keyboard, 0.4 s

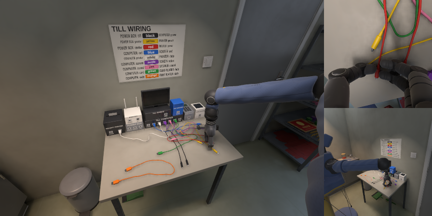R 327 696 637, 12 99 -3, 17 1 99, 6, tips 0 -15 159, 15 14 160, -15 13 160. Base. Head -17 32. Camera 1501, 0 54 84, 100 0 0

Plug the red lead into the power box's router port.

> x3 thumb 0 -2 0 index 0 -6 0 middle 0 2 0
